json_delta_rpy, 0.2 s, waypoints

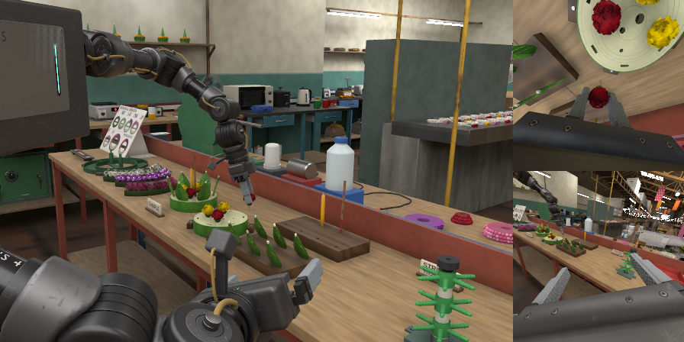R 641 -182 1124, 11 99 -7, 93 -8 36, 110. L 372 626 981, 29 3 -96, -10 99 0, 34. Camera 771 -732 1397, -26 94 -23, 96 27 1

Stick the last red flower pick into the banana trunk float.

{"right": {"position": {"x": 0.7, "y": -0.5, "z": -0.7}, "rotation": {"roll": 0.0, "pitch": 0.0, "yaw": -0.1}}, "left": {"position": {"x": -43.6, "y": 15.1, "z": -5.4}, "rotation": {"roll": -0.4, "pitch": -0.1, "yaw": -0.1}, "grip": 0.29}}
